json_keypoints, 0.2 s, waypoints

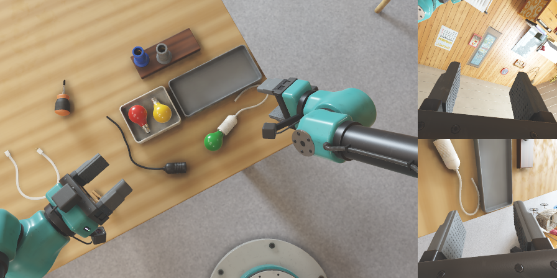R 647 -122 143, 54 39 -75, 75 18 64, 62. L 596 232 269, 39 -91 -12, 84 41 -37, 64. Camera 490 86 964, 15 -6 -99, -36 -93 0
{"right": {"points": [582.2, -169.3, 232.5, 616.1, -129.5, 117.0, 677.7, -114.9, 169.2]}, "left": {"points": [548.6, 341.1, 283.0, 630.9, 248.8, 253.6, 560.7, 214.5, 284.5]}}

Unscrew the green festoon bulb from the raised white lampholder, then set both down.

{"right": {"points": [604.7, -153.1, 229.8, 617.4, -115.6, 109.3, 684.7, -94.3, 150.9]}, "left": {"points": [554.4, 332.7, 279.1, 634.7, 236.6, 257.3, 558.1, 205.8, 272.8]}}
